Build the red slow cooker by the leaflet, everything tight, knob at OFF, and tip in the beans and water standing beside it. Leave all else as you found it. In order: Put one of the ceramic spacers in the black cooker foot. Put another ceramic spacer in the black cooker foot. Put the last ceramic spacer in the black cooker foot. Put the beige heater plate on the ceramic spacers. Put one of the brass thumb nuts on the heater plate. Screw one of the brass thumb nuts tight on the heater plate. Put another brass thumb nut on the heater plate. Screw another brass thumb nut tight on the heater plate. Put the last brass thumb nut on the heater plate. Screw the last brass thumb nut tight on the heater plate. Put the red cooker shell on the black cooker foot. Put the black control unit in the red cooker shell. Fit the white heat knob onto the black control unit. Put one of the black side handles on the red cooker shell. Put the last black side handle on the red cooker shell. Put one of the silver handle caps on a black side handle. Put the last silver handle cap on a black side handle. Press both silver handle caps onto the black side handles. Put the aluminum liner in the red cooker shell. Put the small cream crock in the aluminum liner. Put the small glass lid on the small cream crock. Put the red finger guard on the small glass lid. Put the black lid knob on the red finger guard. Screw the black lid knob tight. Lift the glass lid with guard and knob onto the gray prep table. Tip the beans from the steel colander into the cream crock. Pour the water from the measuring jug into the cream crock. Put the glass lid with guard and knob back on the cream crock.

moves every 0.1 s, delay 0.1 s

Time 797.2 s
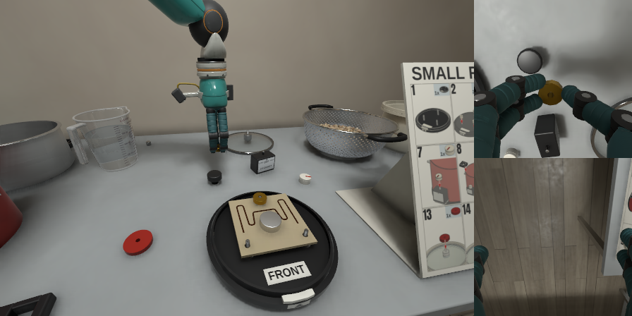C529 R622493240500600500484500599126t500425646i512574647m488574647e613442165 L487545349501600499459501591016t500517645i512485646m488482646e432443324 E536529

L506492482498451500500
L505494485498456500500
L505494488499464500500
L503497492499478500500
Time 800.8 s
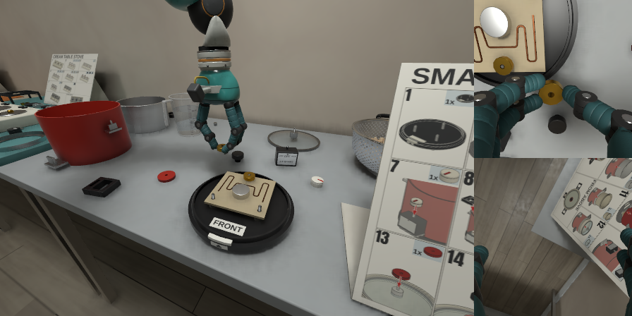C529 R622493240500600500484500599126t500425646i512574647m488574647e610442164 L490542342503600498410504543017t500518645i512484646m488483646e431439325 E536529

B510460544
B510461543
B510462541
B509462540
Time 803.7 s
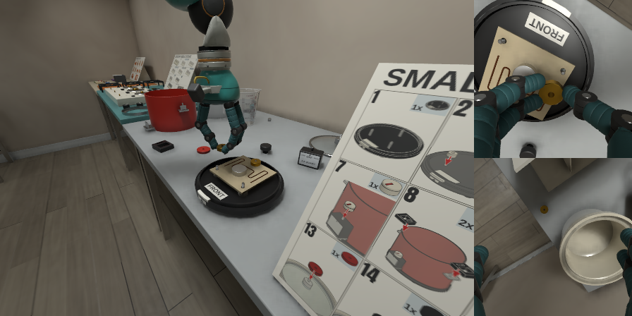C529 R622493240500600500484500599126t500425646i512574647m488574647e613442166 L490542342503600498410504543017t500518645i512484646m488483646e431439323 E536529

L495512504
L496510504
hold
L499502500
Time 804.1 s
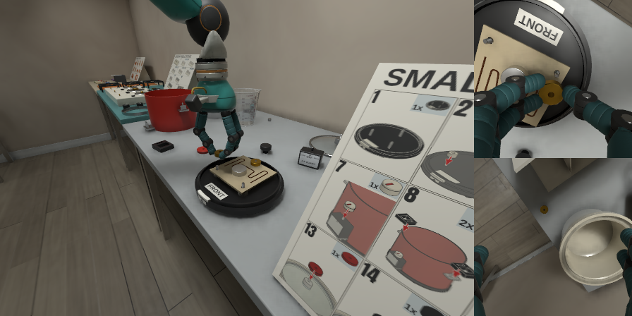C529 R622493240500600500484500599126t500425646i512574647m488574647e613442165 L488547343503600498410503543017t500518645i512484646m488483646e431442324 E536529

hold
hold
L498503498
L496507497
L496508497
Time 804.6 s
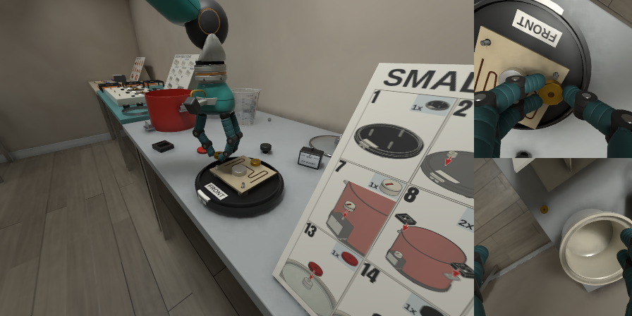C529 R622493240500600500484500599126t500425646i512574647m488574647e613442165 L487548343503600498410504543017t500518645i512484646m488483646e431443324 E536529

L497507497
L498507498
L499506499
L500505500
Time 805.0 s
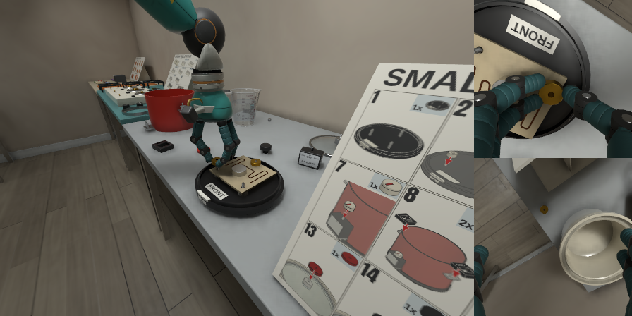C529 R622493240500600500484500599126t500425646i512574647m488574647e613442166 L486551342503600498410503543017t500518645i512484646m488483646e431444324 E536529

L500505501
L500505501
L500506500
hold
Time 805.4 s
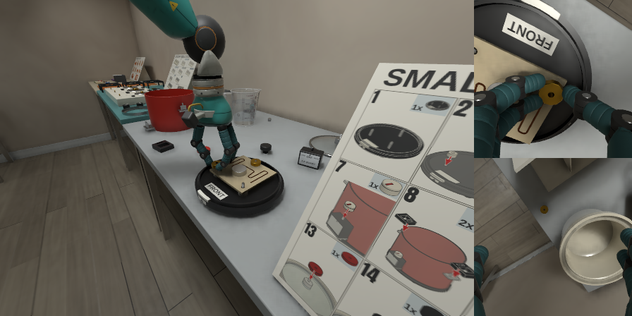C529 R622493240500600500484500599126t500425646i512574647m488574647e613442165 L486553342503600498410503543017t500518645i512484646m488483646e432445325 E536529

hold
hold
L500500501500523500500
L500499502501546500500
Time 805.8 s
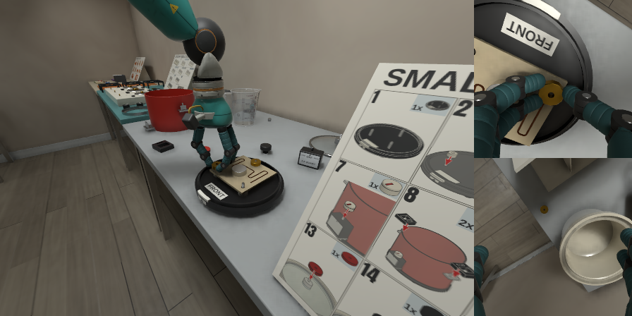C529 R622493240500600500484500599126t500425646i512574647m488574647e613442166 L486554342503600498416503555017t500518645i512484646m488483646e432446325 E536529

L501499503501555500500e500504501
L501500502501555500500t500492497i500505498m500506498
L502500502501556500500i500506498m500507498
L502500501502556500500t500491497i500507498m500508498
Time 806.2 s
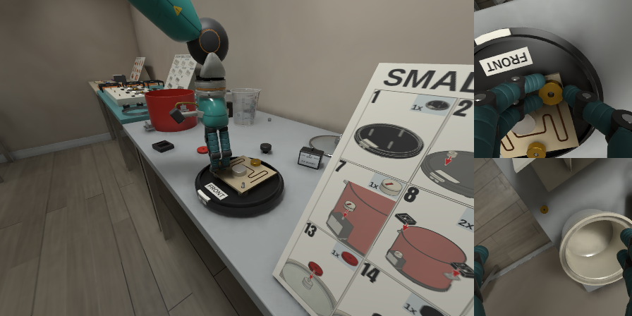C529 R622493240500600500484500599126t500425646i512574647m488574647e613442166 L486554343500600498472502596017t500518645i512484646m488483646e431447325 E536529

L502499501502555499500e500502500
L502499500501555499500t500490497m500509497
L503500500500556499500t500491497m500508497
L503500500500556499500t500492498i500506498m500507498
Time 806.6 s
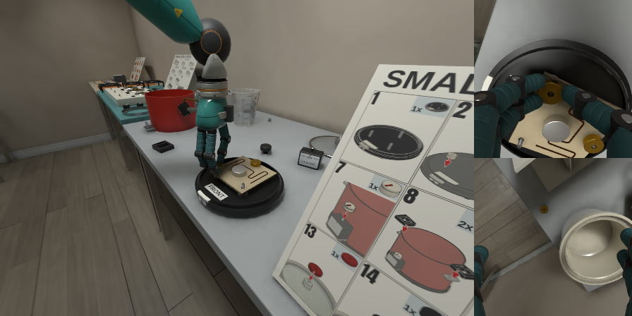C529 R622493240500600500484500599126t500425646i512574647m488574647e613442165 L487554343500600500551500586017t500517645i512484647m488483646e431449325 E536529

L502500499500556499500t500494498i500505498m500506498e500502501
L502500498500556499500t500495498i500504498m500505498
L502500498500556499500t500496499i500503499m500504499
L502500498500556499500t500497499i500503499m500503499
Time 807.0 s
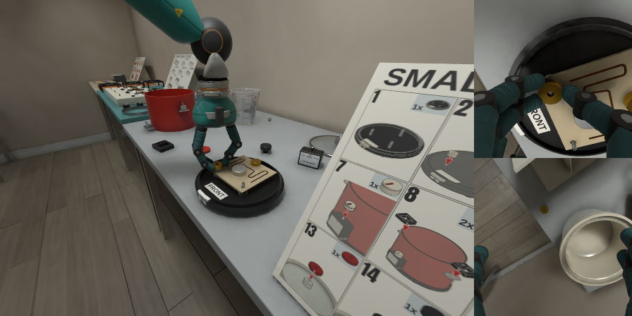C529 R622493240500600500484500599126t500425646i512574647m488574647e613442166 L487554343500600500598500521017t500517646i512484646m488482646e430450326 E536529

L501500497500556500500t500496499i500504499m500505499e500501500
L501500497500556500500
L500500497500556500500
L499500497499556499500t500497499i500504499m500504499
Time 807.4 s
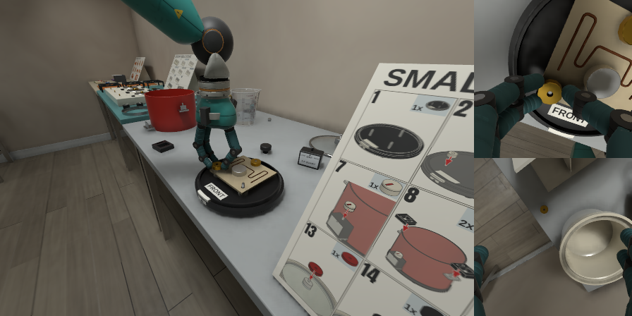C529 R622493240500600500484500599126t500425646i512574647m488574647e613442165 L487554342499600500582501443018t500517646i512483647m488482647e429452326 E536529

L499500498499555499500t500498499i500503499e498501500
L499500498500555499500i500502499m500503499
L499500498500556500500t500499499
L498500498500556500500t500498499i500503499
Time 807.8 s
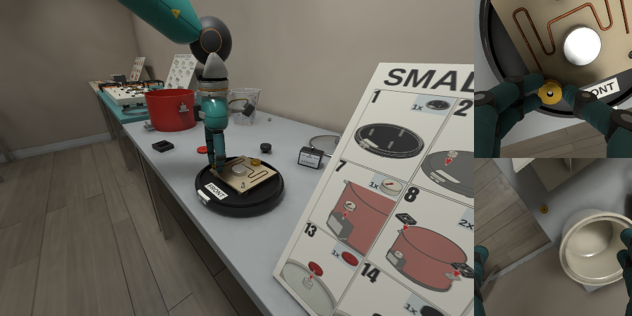C529 R622493240500600500484500599126t500425646i512574647m488574647e613442165 L487553342500600500504500400019t500518646i512482647m488482647e428453326 E536529

L498500499500556500500t500496499i500505499m500506498e498501500
L498501500499556500500t500493498i500508498m500508498
L499501500499556500500t500492497i500509497m500508497
L499500500500552499500t500495498i500506498m500506498e498500499
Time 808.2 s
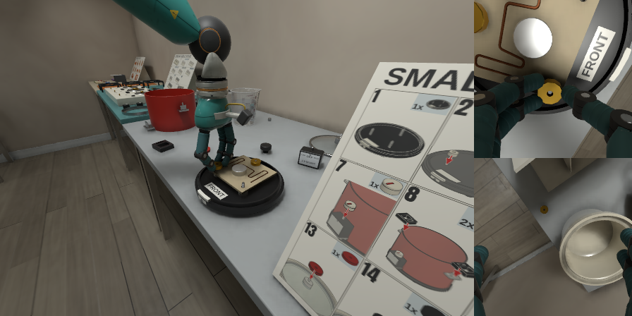C529 R622492240500600500484500599126t500425646i512574647m488574647e613442166 L486553342499600500437499422016t500517645i512484647m488483646e427453326 E536529

L499500500500535499500t500498500i500501500m500501500
L500500499500516500500t500501500i500498500m500498500
Lt500502500i500497500m500497500
L500500500500501500500t500504500i500496500m500496500
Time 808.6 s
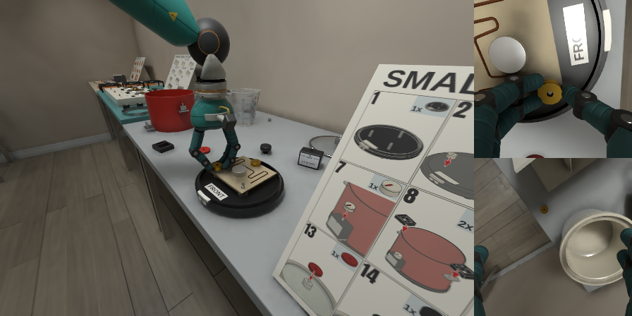C529 R622493240500600500484500599126t500425646i512574647m488574647e613442165 L486554342500600500410500456019t500518646i512482647m488481647e426454326 E536529

Lt500505500i500495500m500496500
Lt500505500i500495500m500495500
Li500497500m500498500
Lt500502500
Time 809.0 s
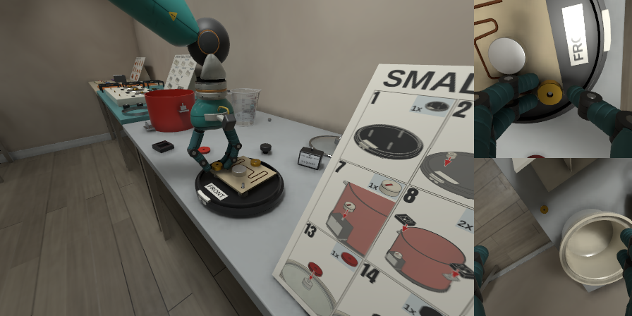C529 R622493240500600500484500599126t500425646i512574647m488574647e613442166 L486554342500600500410500456030t500524646i512477647m488476647e426454326 E536529

L500499500500487500500
L500498500500463500500
L501497499500446501500
L502499499500441501500e504496500
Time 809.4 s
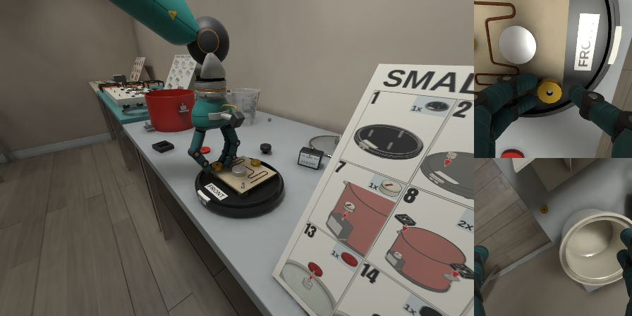C529 R622493240500600500484500599126t500425646i512574647m488574647e613442165 L486553342500600500431500428031t500524646i512477647m488476647e426454326 E536529

L502500500500440500500
L501500501500440500500
L501500501500440501500e504497501
L501500501500441501500
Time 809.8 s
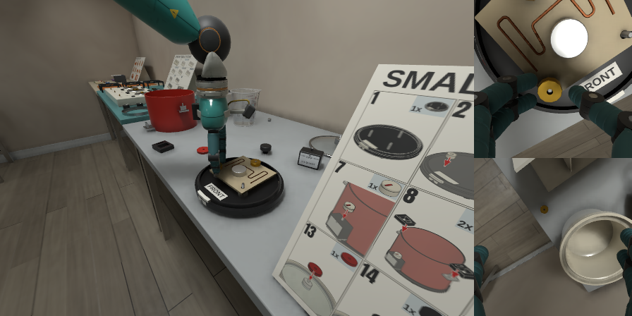C529 R622493240500600500484500599126t500425646i512574647m488574647e613442166 L487553342500600500522500403031t500524646i512477647m488476647e428452326 E536529

L502500501500440501500
L501499502500440500500e503496499
L500500501500440500500
L500500501500440501500
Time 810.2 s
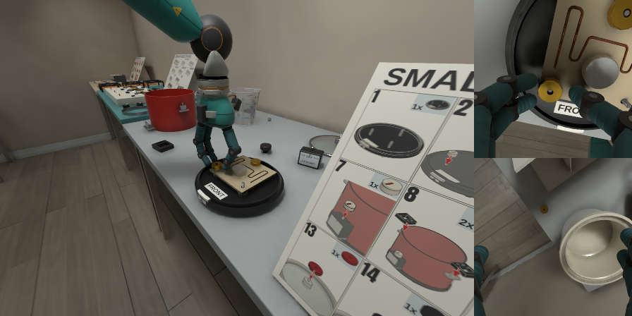C529 R622492240500600500484500599126t500425646i512574647m488574647e613442165 L487553342500600500584500446031t500524646i512477647m488476647e429452326 E536529

L500501501500440501500
L500500502501440501500
L499500502500440501500e503495500
L499500501500440500500
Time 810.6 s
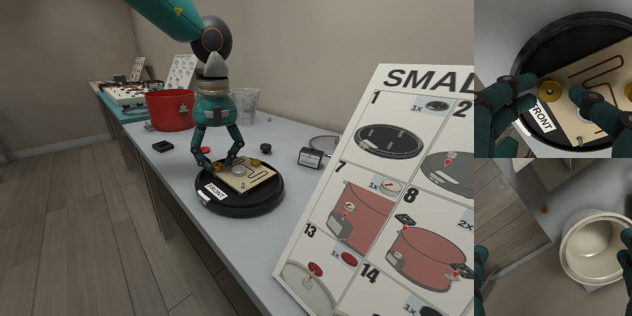C529 R622493240500600500484500599126t500425646i512574647m488574647e613442165 L487553343500600500595500531031t500524646i512477647m488476647e429451326 E536529

L499500501500440500500
L498499501500440501500e502495499
L498500500500440501500
L499500500500441501500
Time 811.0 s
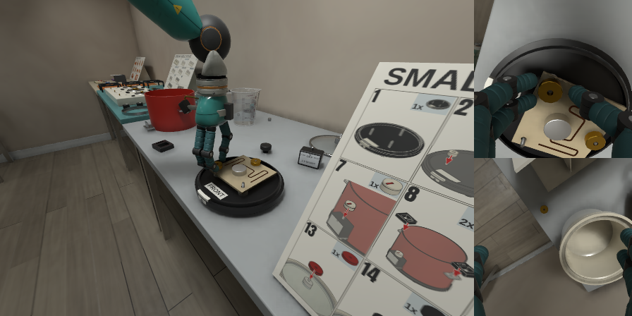C529 R622492240500600500484500599126t500425646i512574647m488574647e613442165 L487553343500600500536500593031t500524646i512477647m488476647e430449326 E536529

L498501499500440501500e503495499
L498500499500440501500
L499500499500440500500
L499503499500440500500e505495499
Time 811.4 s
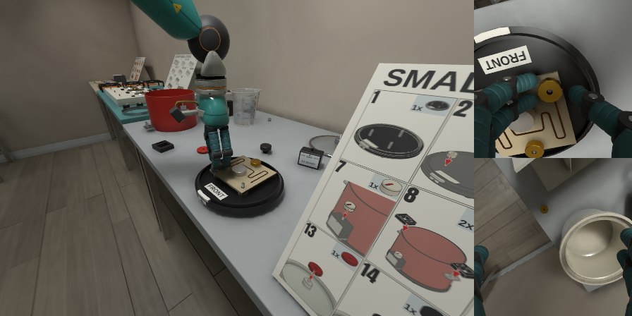C529 R622493240500600500484500599126t500425646i512574647m488574647e613442166 L486553343500600500442500581031t500524646i512477647m488476647e432447325 E536529

L499503499500440501500t500495500i500505500m500505500
L500501499500440501500
L500501498500453501500t500495500i500505500m500505500
L500500499500477500500t500498499i500502499m500502499
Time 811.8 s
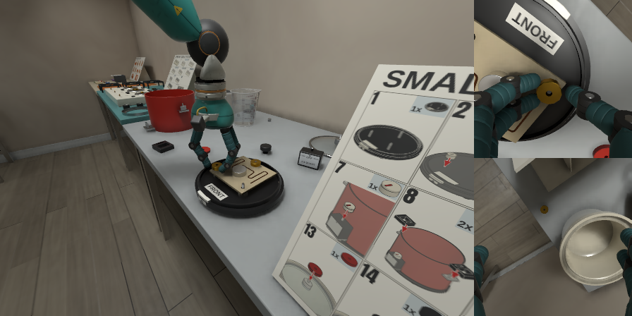C529 R622493240500600500484500599126t500425646i512574647m488574647e613442166 L486554342500600500402500519023t500520646i512480647m488480647e434445325 E536529

Lt500491496i500507497m500507497
Lt500483492i500514495m500514495
Lt500478489i500518493m500519493
L500499500500513500500t500478489i500519492m500519492
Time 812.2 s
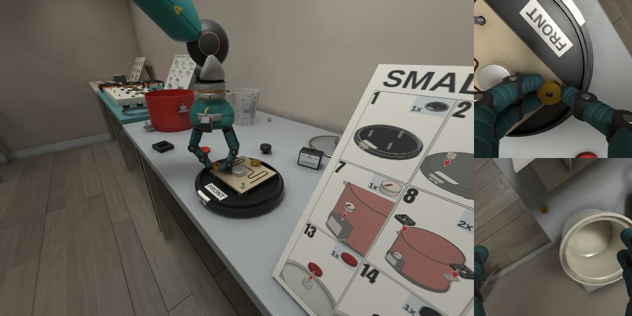C529 R622493240500600500484500599126t500425646i512574647m488574647e613442165 L486554342500600499400500508016t500516643i512483646m488482646e434445325 E536529

L500499501500537500500t500478489i500519492m500520492
L500499502500554500500t500480491i500516494m500518493
L501499502500558499500t500485494i500512496m500515495e497503501
L501499502500559499500t500483493i500514495m500517494
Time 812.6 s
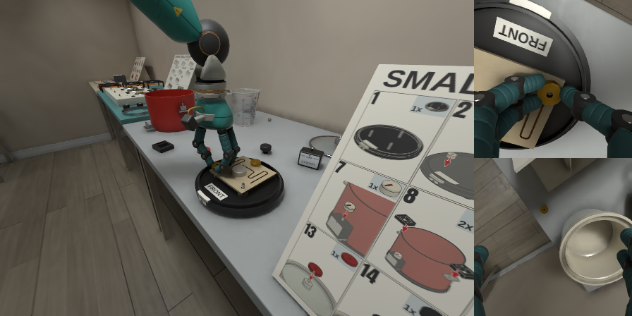C529 R622493240500600500484500599126t500425646i512574647m488574647e613442165 L486554342499600499420500560015t500515644i512484646m488482646e433446325 E536529

L502499501500560499500t500481491i500516494m500518493
L502499501500560499500t500480491
L502499501500560499500t500481491i500514494m500517493e499503500
L502499500500560499500t500483492i500513495m500516494
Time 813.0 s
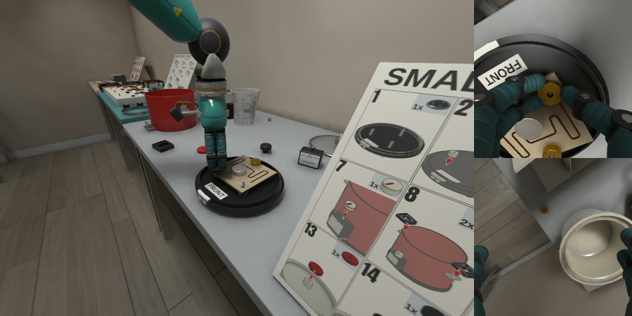C529 R622492240500600500484500599126t500425646i512574647m488574647e613442165 L486554343500600499495501600015t500516644i512484646m488482646e431448325 E536529

L503499499500561500500t500484493m500515494
L502500499500560500500t500485493i500512495
L502499499500559499500m500514495e499502501
L502499498500560499500t500485494
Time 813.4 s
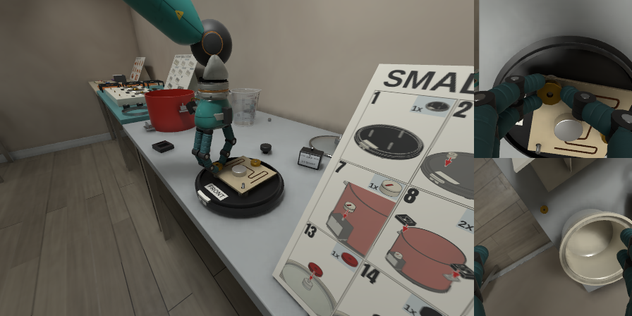C529 R622493240500600500484500599126t500425646i512574647m488574647e613442165 L487554343499600500574501567015t500516644i512484646m488482646e431450326 E536529

L502499498500560499500
L501499498500560499500
L501500497500560500500e499502500
L500500497500560500500t500486494i500511496m500514495
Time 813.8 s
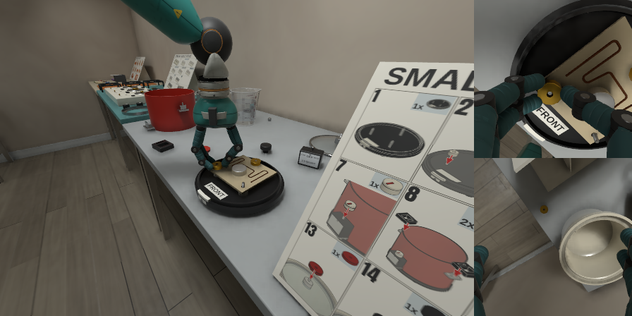C529 R622492240500600500484500599126t500425646i512574647m488574647e613442165 L487554343500600500599500486016t500516644i512484646m488482646e429451326 E536529

L500499497499560500500
L499499498499560500500t500487494m500513495e498501500
L499500498500560499500
L499500498500560499500i500510496
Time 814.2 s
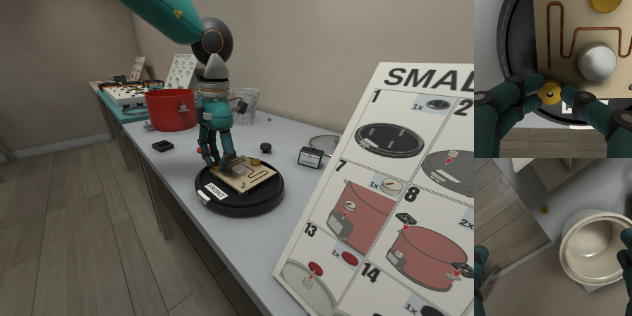C529 R622492240500600500484500599126t500425646i512574647m488574647e613442165 L487554342499600500552500415016t500516644i512484646m488482646e429452326 E536529

L498499499500560499500e497501499
L498500500500559500500
L498500500500560500500
L498500500500560500500
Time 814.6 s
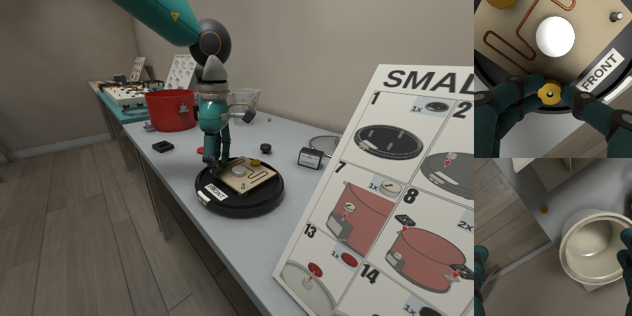C529 R622493240500600500484500599126t500425646i512574647m488574647e613442165 L487555341500600500467500405016t500516644i512484646m488482646e427454326 E536529

L498499501500560499500t500486494i500511496m500514495e497500500
L499499501499547499500t500493497i500506498m500507498
L499499501500526500500t500499500i500501500m500500501
L500499501500510500500t500501500i500498500m500498500
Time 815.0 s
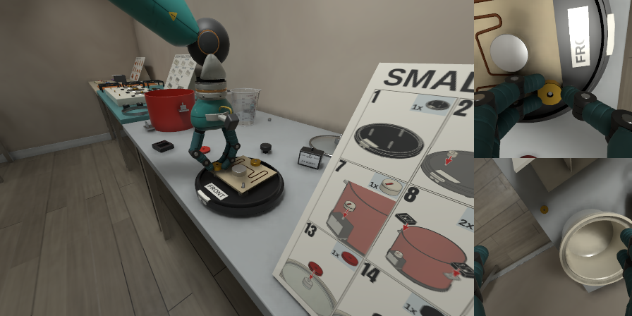C529 R622493240500600500484500599126t500425646i512574647m488574647e613442166 L486554342500600499412500453017t500517644i512484646m488482646e426454326 E536529

L500500500t500502500i500498500m500497500
L500500500500500500500t500503499i500497499m500496499
Lt500503500
Li500498500m500499500
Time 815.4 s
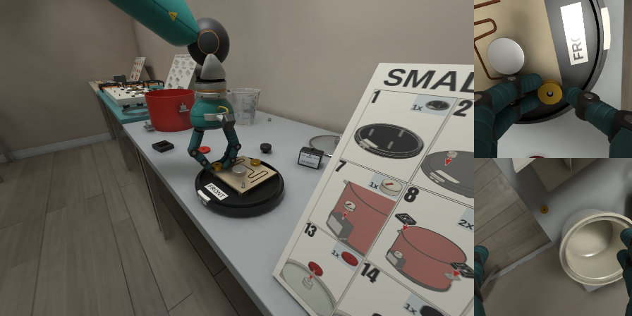C529 R622493240500600500484500599126t500425646i512574647m488574647e613442165 L486554342500600500410500457024t500520644i512480646m488478646e426454326 E536529

L500499500500487500500t500503500i500497500m500499500
L501498499500463500500t500503501i500497501
L501498499500446501500t500503501e503496500
L501499499500441501500
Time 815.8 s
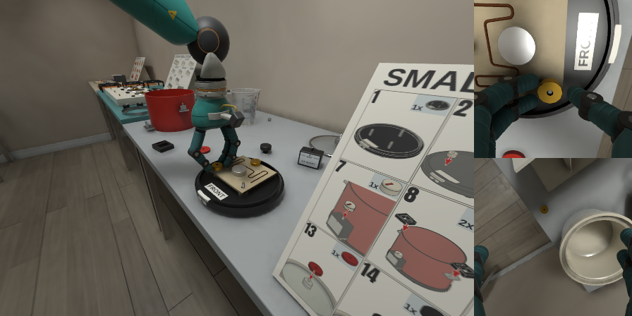C529 R622493240500600500484500599126t500425646i512574647m488574647e613442166 L486553342500600500430500429028t500523645i512478646m488477646e426454326 E536529

L502499500500440501500
L502500500500440500500e503497500
L501500501500440500500
L501500501500440501500
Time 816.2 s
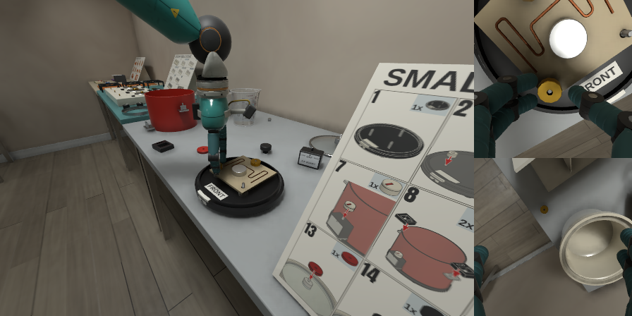C529 R622493240500600500484500599126t500425646i512574647m488574647e613442165 L487553341500600500510500401030t500524645i512477647m488477646e427453326 E536529

L501500501500439501500
L501500501500440501500e504496500
L500500501500440501500
L500500502501440501500
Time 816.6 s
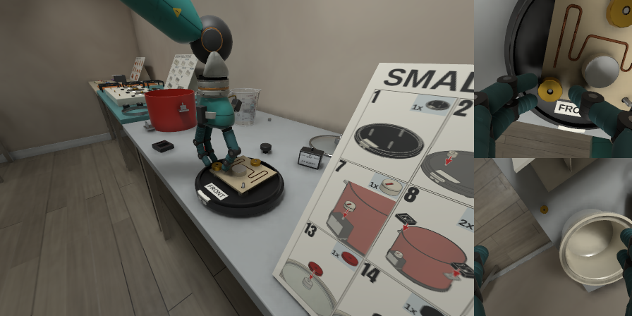C529 R622493240500600500484500599126t500425646i512574647m488574647e613442166 L487553342500600499584500445030t500524645i512477647m488477646e429452326 E536529

L500500502501440501500
L500500501500440500500e503495499
L499500501500439500500
L499499501500440501500
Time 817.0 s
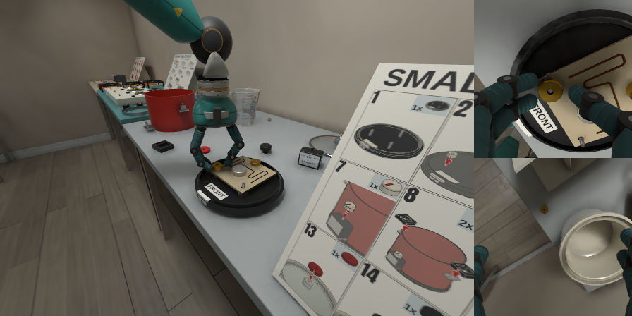C529 R622493240500600500484500599126t500425646i512574647m488574647e613442165 L487553343500600500591500541030t500524645i512477647m488477646e430450325 E536529

L498501501500440501500
L498500501500440501500e502495500
L498500501500440500500
L499500500500439500500
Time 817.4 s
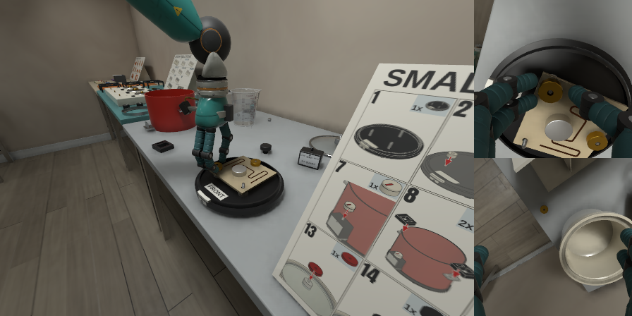C529 R622493240500600500484500599126t500425646i512574647m488574647e613442166 L486553343500600499537501593030t500524645i512477647m488477646e430449325 E536529

L499499500501440501500
L498500499500440501500e505493499
L499501499500440501500
L499502498500440501500
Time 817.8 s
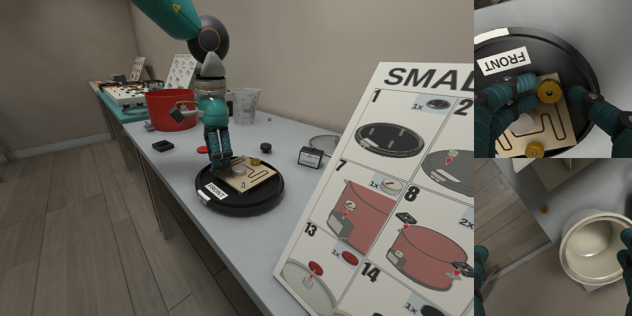C529 R622492240500600500484500599126t500425646i512574647m488574647e613442166 L486553343500600500451500587030t500524645i512477647m488477646e432447325 E536529

L499503498500440501500t500495500i500505500m500504500
L500501498500440500500
L500500499500453500500t500495500i500505500e505495499
L500500500500476500500t500497500i500504500m500504500
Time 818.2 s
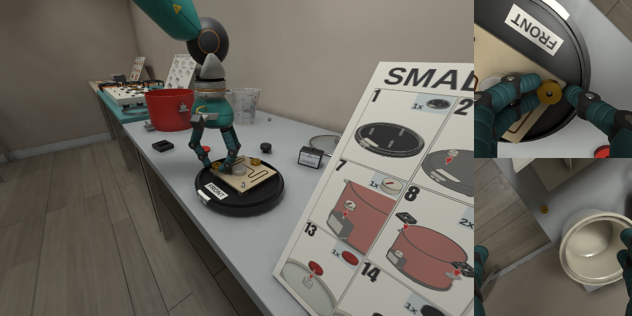C529 R622492240500600500484500599126t500425646i512574647m488574647e613442166 L486554342500600500401500514022t500519645i512481647m488479646e434444325 E536529

Lt500497499i500502499m500502499
Lt500490496i500507497m500508497
Lt500485493i500511495m500512496
L499500500500513500500t500484492i500513495m500514495
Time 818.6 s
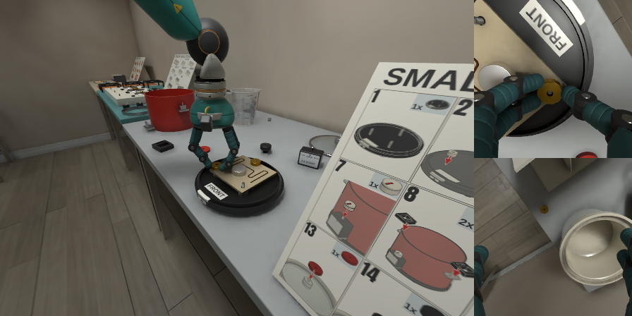C529 R622492240500600500484500599126t500425646i512574647m488574647e613442165 L486554342500600500400500508016t500515644i512483646m488481646e434444325 E536529

L500499500500536500500t500483492i500515495m500515495
L501499501500554500500t500483492i500515494m500516494
L501499501500559499500t500481491i500516494m500517494e496504500
L501499501500560499500m500516494
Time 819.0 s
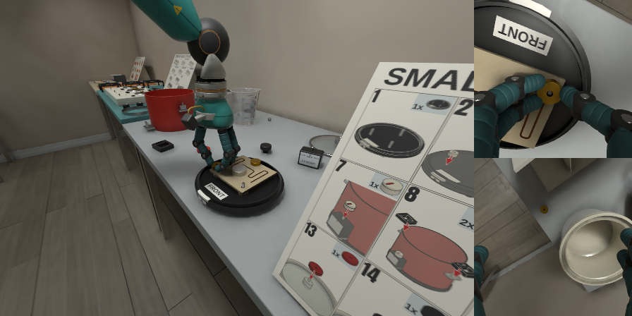C529 R622492240500600500484500599126t500425646i512574647m488574647e613442165 L486554342500600500420500560014t500515644i512485646m488483645e433446325 E536529

L501499500500560500500t500482492i500515494m500515495
L501500500500560500500
L502499500500559499500t500483493i500513495m500514495e498503501
L502499500500560499500
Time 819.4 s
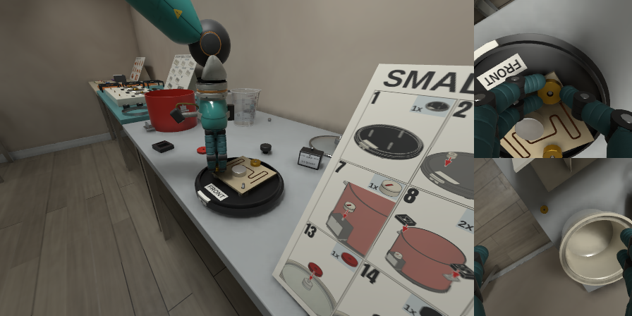C529 R622493240500600500484500599126t500425646i512574647m488574647e613442165 L486554343500600500506500600014t500515644i512485646m488483646e431449325 E536529

L502499500500560500500t500485493i500512495m500513495
L502499499500560500500t500486494i500511496m500512496
L502500499500560499500t500487494m500511496e499502500
L502499499499560499500i500510496
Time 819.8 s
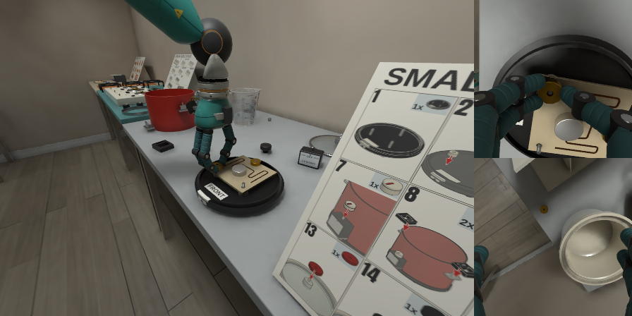C529 R622492240500600500484500599126t500425646i512574647m488574647e613442165 L487554343500600500574500567015t500515644i512484646m488483646e430450326 E536529

L502499499500559500500t500488495m500510496
L501500498500560499500
L501499498500560499500e498501500
L500499498500560499500
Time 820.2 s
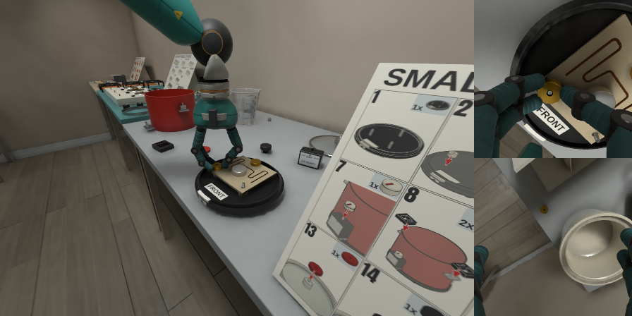C529 R622493240500600500484500599126t500425646i512574647m488574647e613442165 L487554342500600500597500475015t500515644i512484646m488482646e429452326 E536529

L500499498500559500500
L500499498500560500500e498502500
L500500498500560500500
L499499498499560499500
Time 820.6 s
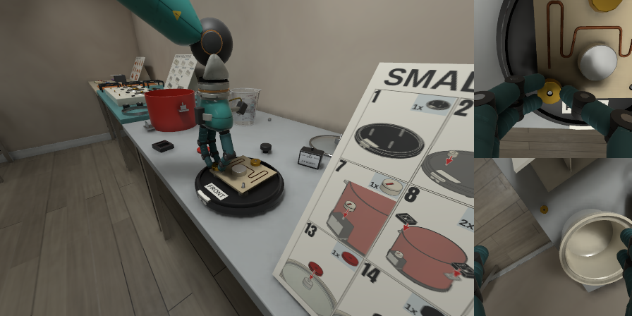C529 R622492240500600500484500599126t500425646i512574647m488574647e613442165 L487554342499600500552500414015t500515644i512484646m488482646e429452326 E536529

L499499499499559499500e497501500
L499499499500560499500
L499499500500560499500
L499499500500560500500e498501499
